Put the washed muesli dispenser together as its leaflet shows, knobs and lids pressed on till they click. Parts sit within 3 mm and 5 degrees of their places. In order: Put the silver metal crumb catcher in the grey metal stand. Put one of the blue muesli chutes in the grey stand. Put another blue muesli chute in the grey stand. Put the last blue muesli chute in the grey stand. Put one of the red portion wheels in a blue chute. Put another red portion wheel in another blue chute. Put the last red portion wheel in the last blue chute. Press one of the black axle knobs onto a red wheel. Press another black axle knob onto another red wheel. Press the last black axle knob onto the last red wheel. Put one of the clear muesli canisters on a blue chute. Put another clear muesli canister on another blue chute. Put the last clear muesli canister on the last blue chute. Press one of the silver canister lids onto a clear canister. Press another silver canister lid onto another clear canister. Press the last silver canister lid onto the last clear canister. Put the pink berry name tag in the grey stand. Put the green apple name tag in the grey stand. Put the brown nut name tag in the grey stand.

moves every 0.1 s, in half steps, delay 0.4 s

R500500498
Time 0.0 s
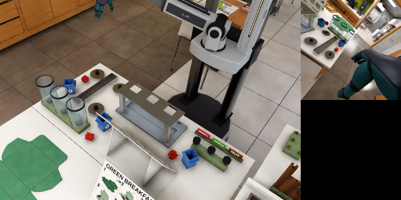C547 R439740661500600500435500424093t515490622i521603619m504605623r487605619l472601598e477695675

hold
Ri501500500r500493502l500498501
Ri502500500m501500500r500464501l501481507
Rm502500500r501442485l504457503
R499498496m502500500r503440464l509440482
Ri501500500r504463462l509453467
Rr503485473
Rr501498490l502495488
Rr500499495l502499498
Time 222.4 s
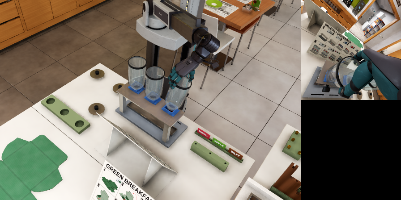C547 R549728488492599506414497449090t515496622i520602619m504599623r488596619l472596601e568685526

R473516496503500483500t499520501i500492502
R471518497503500483500
R473520496503500483500
R475520496502500486500t503520501i500493502
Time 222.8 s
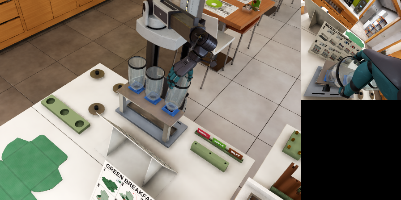C547 R548728489496600506414500448090t515496622i520602619m504599623r488596619l472596601e565684526

R485520496
R494518499501500496500
hold
hold
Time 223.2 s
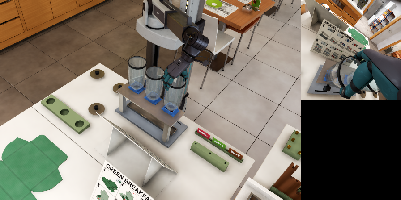C547 R542729488507599508415510449090t512496622i521601619m504599623r488597619l472596601e556683525

Rt504521502m500489501
hold
R496510499
R496498501
R498486500500500500500
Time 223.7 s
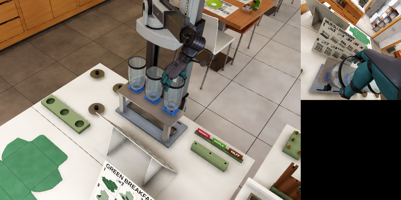C547 R541730488510599509415513449090t513495622i521600620m504599623r488597619l472596601e553684525

R506482501501500504500
R516482501502502510500
R522490500502502514500
R522498500503500516500t499520501
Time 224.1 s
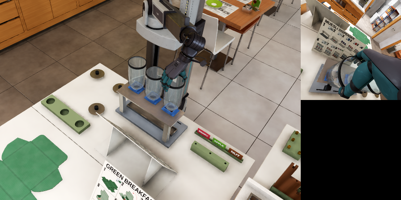C547 R541730488510599509415513449089t516495622i521601620m504599623r488597619l472596601e553684524

R522500500503500516500
R520500501502500514500
R512498500
R502498500501500504500
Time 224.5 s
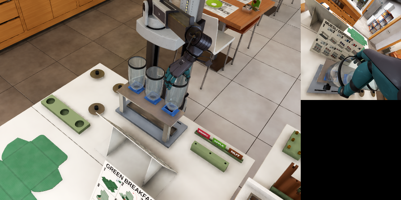C547 R545728488502599510414507449089t517496622i521601620m504599623r488597619l472596601e559682524

Rt498520501i499495501
hold
R496500501
R494502503502502500500
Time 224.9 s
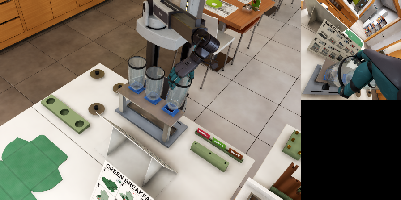C547 R549728488494599511414501449089t516496622i521601620m504599623r488597619l472596601e567684523

R491502506
R491504506
R493506505
R496508503
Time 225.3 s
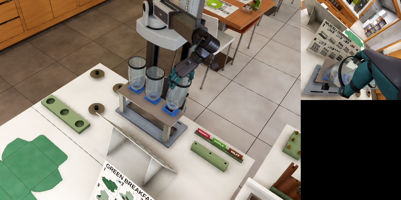C547 R548728488493599511414500449089t515496622i521601619m504599623r488597619l472596601e567684523

R500506502
R504504501500500502500
R504500499
R497500496502500498500
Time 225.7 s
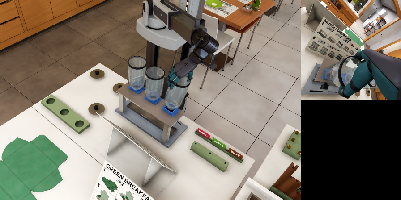C547 R547729489493599512413500450089t515496622i521601619m504599623r488597619l472596601e566685524

R491504495503500493500t498520501i500494502m501488500
R485506494505500491500
R483506493505500491500
R487502496503500491500
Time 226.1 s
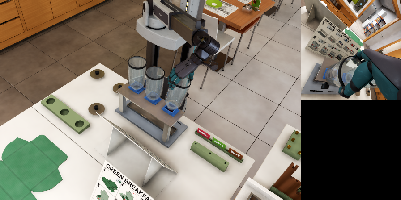C547 R549730489493599512413500450089t515496622i521601619m504599623r488597619l472596601e568686524

hold
R496498501
hold
hold
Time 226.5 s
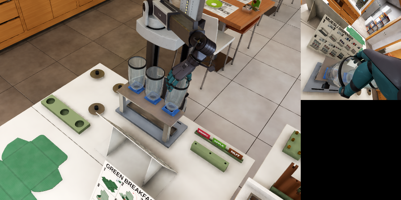C547 R546732488498599515413506450090t514496622i521602619m504599623r488597619l472596601e564686522

R488502498501500494500
R479506497502500489500
R475506496504500487500
R477506498502500488500
R484506499501500492500
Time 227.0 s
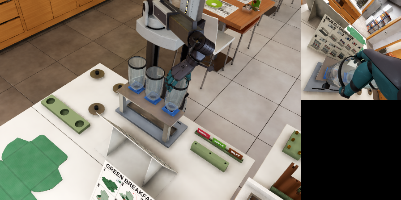C547 R546732488499599515414507450090t514496622i521602619m504599623r488597619l472596601e563686521

R492504499
Rt500519501
R498500500
hold
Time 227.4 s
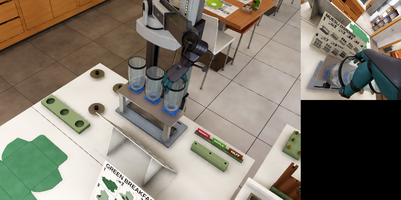C547 R542734488507598517415515450090t514496622i521602619m504599623r488597619l472596601e556686520

hold
Rt500515501i499495501m500491500
R496496501t500505500i500499500m500497500
Rt500499500i500501500m500501500
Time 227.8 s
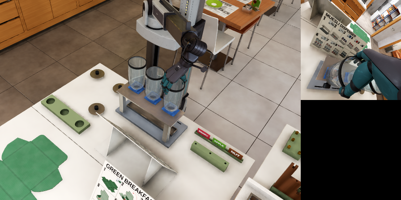C547 R542734488508598517415515450090t514496622i521602619m504599623r488597619l472596601e555686520

Rr500501500l500501500
Ri500501499m500501500r500502500
Rt500500501i500501499m500501500r500502500l500502499
R498496500t500498500i500504497m500503500r500504500l500503499
R498492500t500492497i500507496m500508498r500508499l500505497
R496478499t498489495i500511494m500512495r500514495l500509494
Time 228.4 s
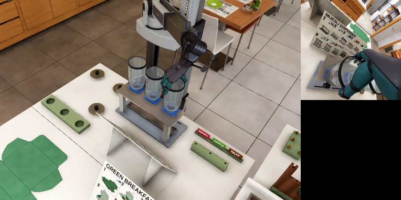C547 R542734488508598517415515450093t514493622i521604619m504601623r488597619l472596601e555686520

R496466499t501488494i500512492m500513493r500515493l500512491
R498456500t501488496i500512492m500511493r500509495l499513490
R498454502t499492497i500507495r500508495
R498468500t500496498i500502499
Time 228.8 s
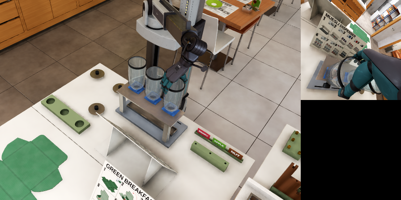C547 R542733488508598517415515450093t514491622i521608616m504604622r488603619l472599600e555685520

Ri500499501m500501499
Ri500498501
R496500501i500497502
R494498501
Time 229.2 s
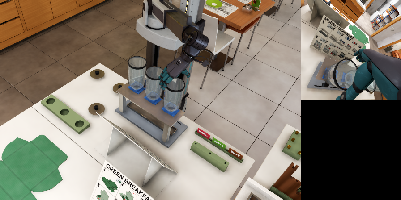C547 R542725488508598517415515450093t514476616i521622607m504619614r487617612l471614589e555678520

R486492500
R473488498
R453492495
R438498494
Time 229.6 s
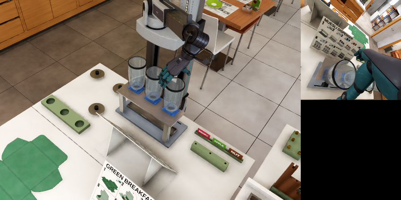C547 R542723488508598517415515450093t515475615i521619609m504620613r487621610l471615588e555677520

R440504493
R457508495
R475506498
hold
